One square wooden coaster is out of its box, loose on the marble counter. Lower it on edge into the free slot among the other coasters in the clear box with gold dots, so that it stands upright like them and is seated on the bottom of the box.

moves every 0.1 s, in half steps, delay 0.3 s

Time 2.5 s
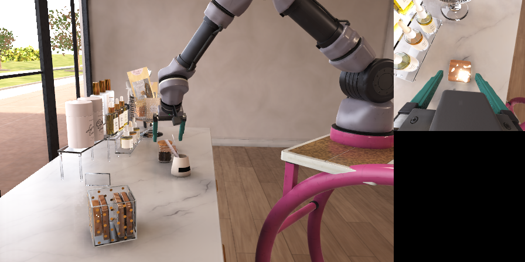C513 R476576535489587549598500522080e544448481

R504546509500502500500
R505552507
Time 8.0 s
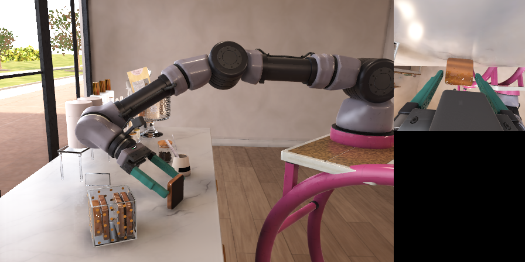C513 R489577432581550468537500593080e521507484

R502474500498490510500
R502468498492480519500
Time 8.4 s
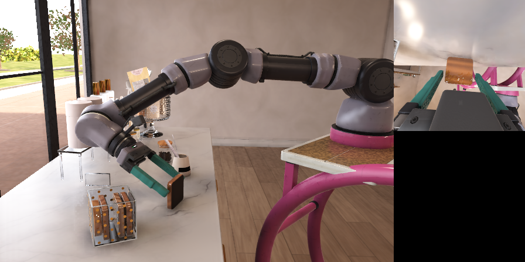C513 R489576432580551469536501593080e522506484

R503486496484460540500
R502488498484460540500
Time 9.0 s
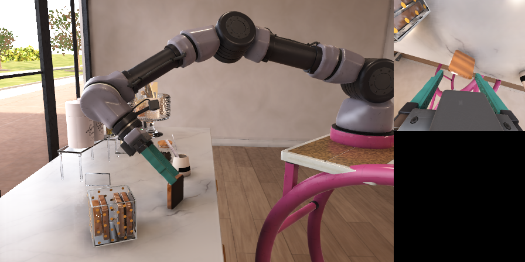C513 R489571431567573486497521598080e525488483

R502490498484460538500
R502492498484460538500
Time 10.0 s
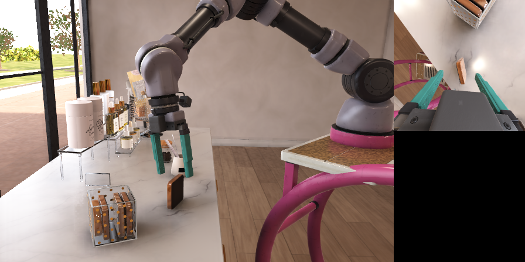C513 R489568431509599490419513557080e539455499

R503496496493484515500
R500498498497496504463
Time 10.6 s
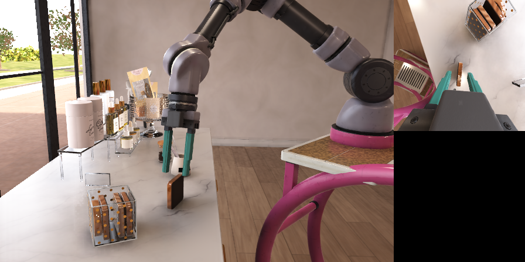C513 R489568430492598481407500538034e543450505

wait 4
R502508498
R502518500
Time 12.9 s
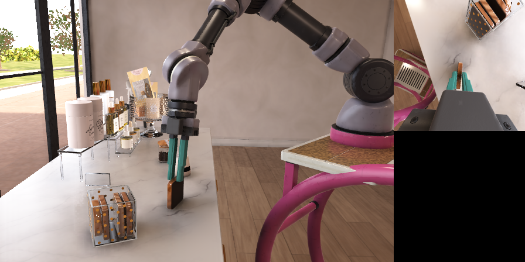C513 R489570430492598481409500541011e542451504

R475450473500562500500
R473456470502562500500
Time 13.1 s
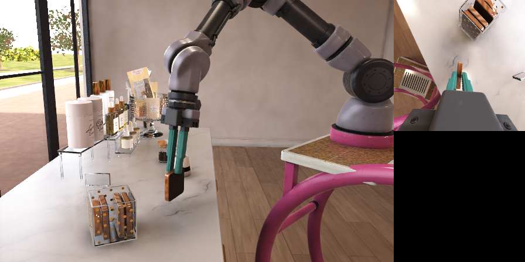C513 R487563429488598483417500556012e546445501

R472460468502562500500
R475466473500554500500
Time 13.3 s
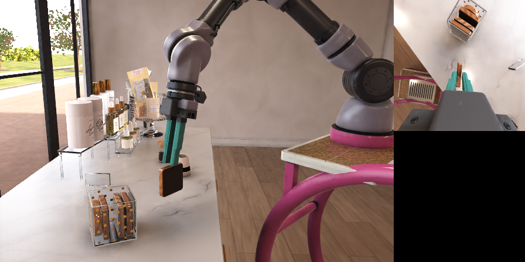C513 R485558426485598486432500573004e549442495

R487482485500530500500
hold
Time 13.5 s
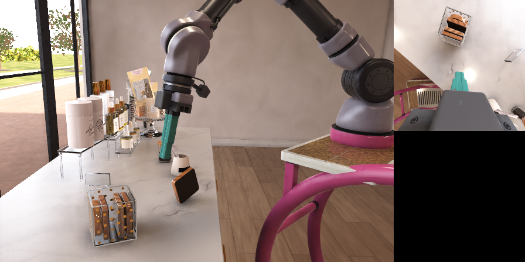C513 R482554423482598490449500586000e550440489

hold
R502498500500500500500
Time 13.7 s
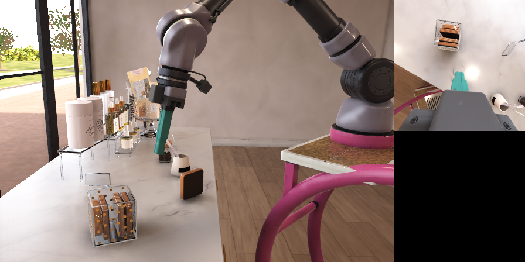C513 R480552421481598492460500592000e551440486

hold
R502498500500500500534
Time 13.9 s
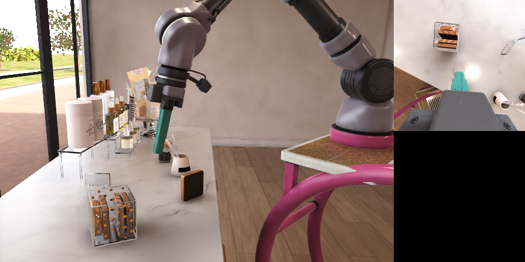C513 R480552421481598492461500592000e551440485

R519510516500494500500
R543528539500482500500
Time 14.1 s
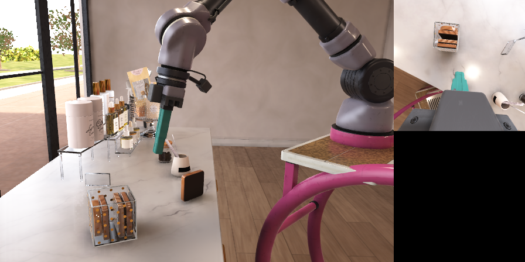C513 R480552421481598492461500592000e551440485

R565544562500472500500
R575550572500462502500
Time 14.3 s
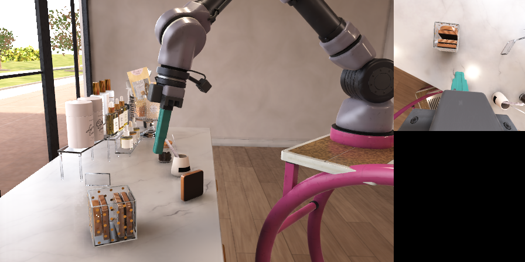C513 R480552421481598492461500592000e551440485

R572552567500460500500
R559546554500462500500
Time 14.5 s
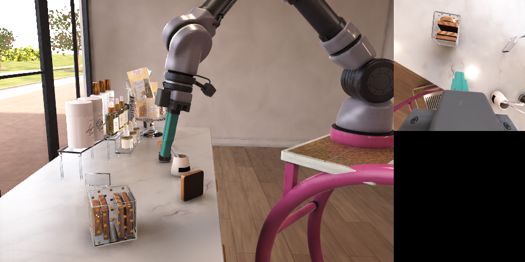C513 R487557428482598490452500588022e553438490

R537530532500474500500
R517512516500486500500
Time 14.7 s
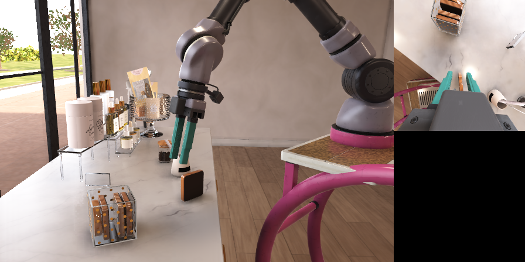C513 R494563436483598488439500580034e554436496

hold
hold
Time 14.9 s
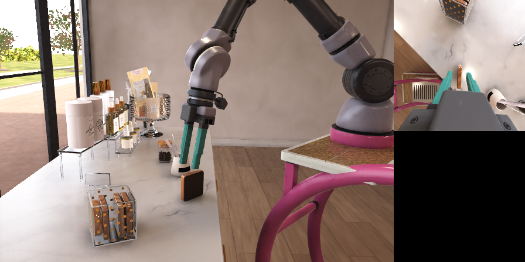C513 R498567439484598486431500573034e554436500

R502500498
R504510501
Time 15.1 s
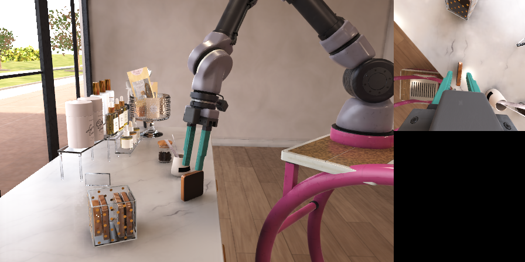C513 R499567440485598486430500571034e554437501

R504520503500502498500
R504522503
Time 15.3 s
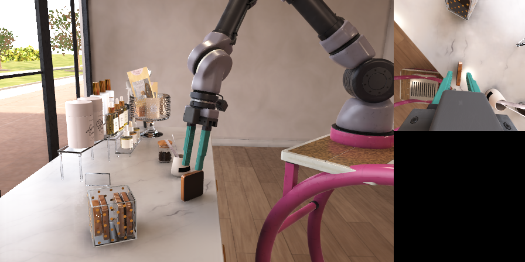C513 R499567440485598486430500571034e554437501

R502518500
R502510500
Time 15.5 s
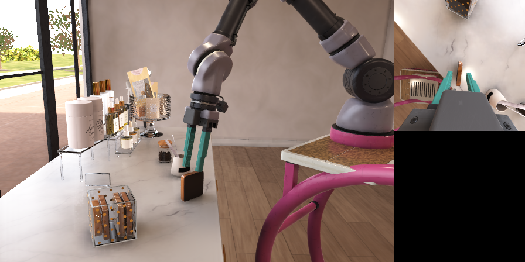C513 R499569440485598486430500572034e553438500

hold
hold
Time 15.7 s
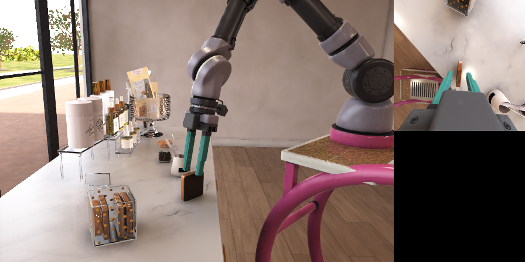C513 R499572440486598486431500572034e552439500

R502498498500500500466
hold
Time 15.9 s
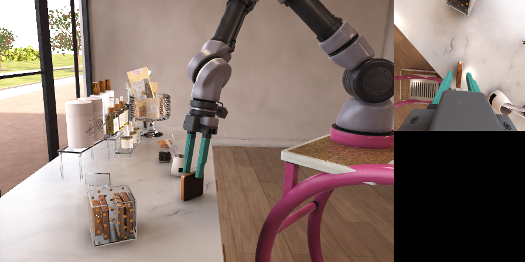C513 R499572441486598486431500572034e552439500

hold
hold
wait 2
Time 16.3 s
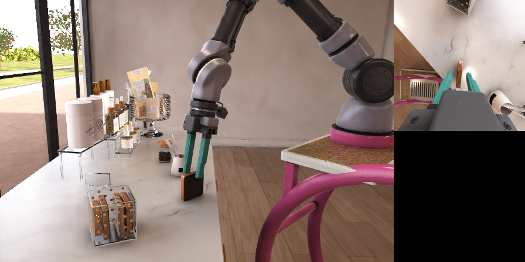C513 R499572441486598486431500572034e552439500

hold
hold
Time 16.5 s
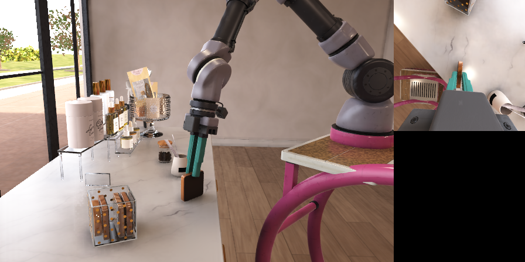C513 R499572440486598486431500572012e552439500

R489472486500482502500
R472446468500462502500
R450432445500448500500
R435432428500442500500
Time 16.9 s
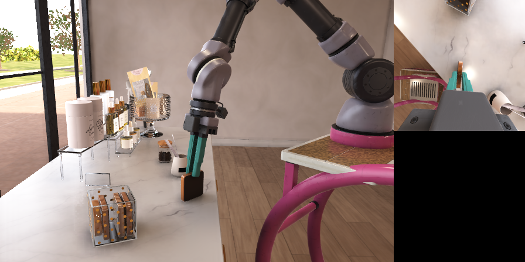C513 R499572440486598486430500571012e552439500

R423434415500440500500e449560492
R420436411500438500500
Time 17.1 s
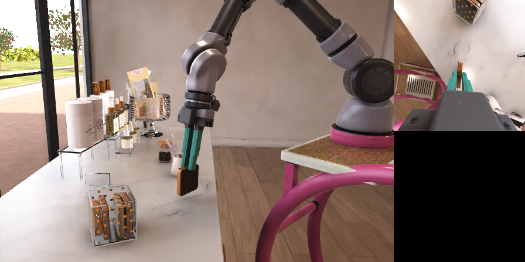C513 R495566436488598484419500559012e551440503

R420442411500438500500
R420444409500438502500
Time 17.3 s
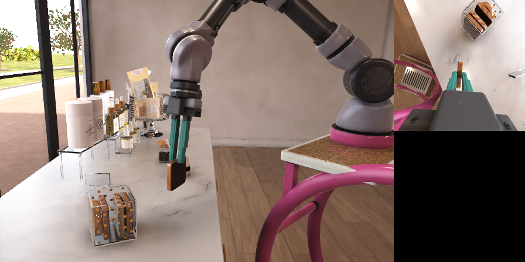C513 R486557426493598481407500536012e545447503

R419454413500438502500
R426466418500438502500
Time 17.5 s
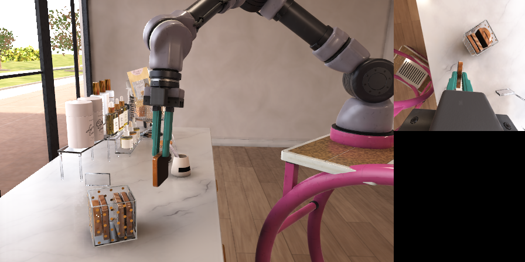C513 R477551417498598480401501515012e539455498

R443492438500444502500
R461512458500454502500
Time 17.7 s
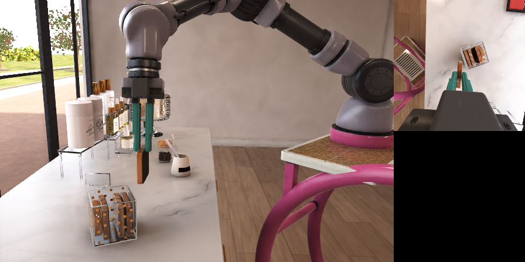C513 R471547410501598480400501499012e537458493

R480520480500474502500
R495516493500490502500
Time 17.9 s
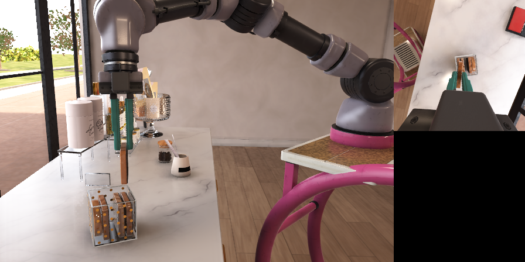C513 R464545402505598481403501477012e533467482

R500510502
R502508502
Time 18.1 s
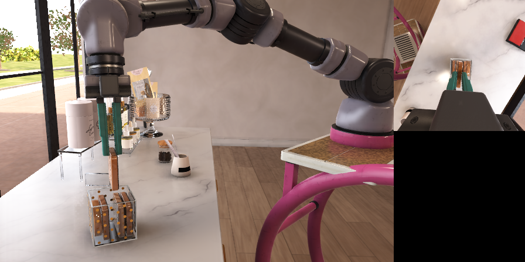C513 R460548398508598482407501462012e530477471

R502504500
hold
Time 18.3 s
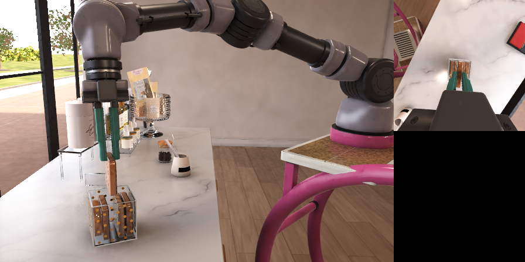C513 R460549398508598482408500461012e530477471

hold
hold
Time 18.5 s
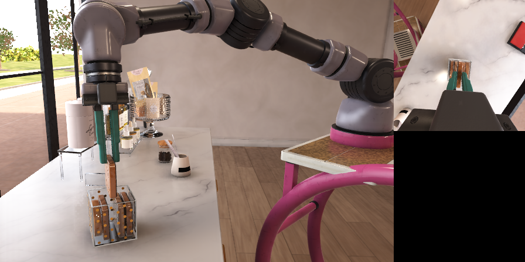C513 R460550398508598482408500461011e530478471

hold
R504496501
R504494503
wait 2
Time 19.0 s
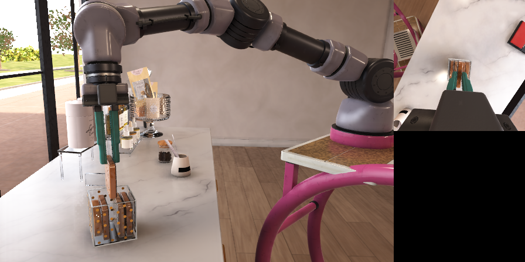C513 R460550398508598482408500462011e530478471

hold
R502510498
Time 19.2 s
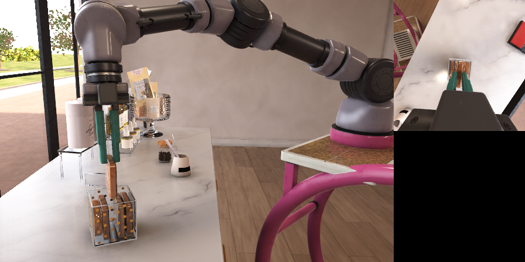C513 R460550398508598481408500462011e530477471

R501524496
R501544496
R500554498
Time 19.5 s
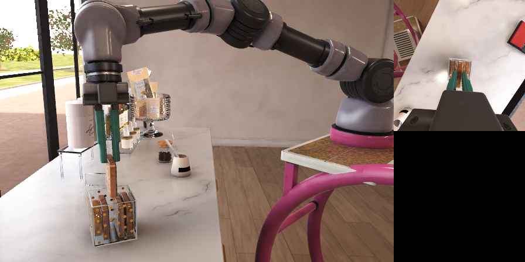C513 R460550398508598481408500462011e530477472

R502562500e487536504
R502556500e489534506
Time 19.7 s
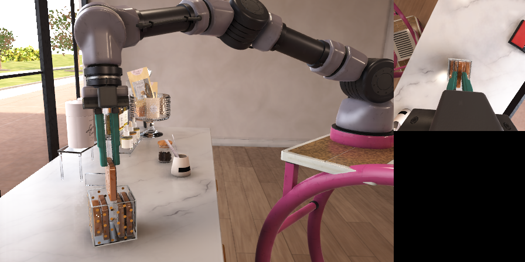C513 R460552398508598482408500462011e529479471

R504546501
R504530501
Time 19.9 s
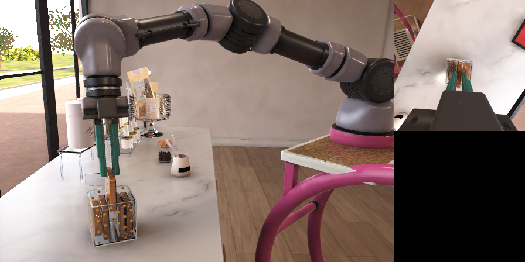C513 R460560398508598482408500462011e528483471

R504516501
R502504498
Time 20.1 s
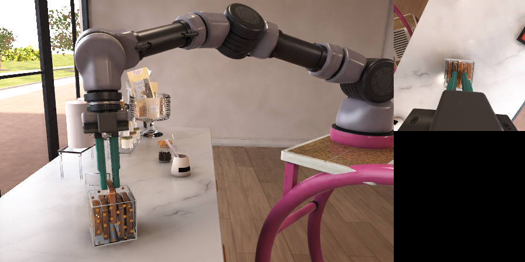C513 R459566398508598482408500462011e527486472

hold
hold
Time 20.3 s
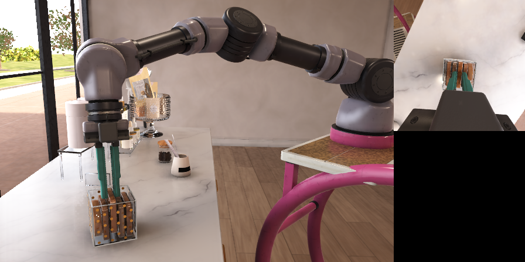C513 R460569398508598482408500462011e527487472

hold
R502498500500500500510
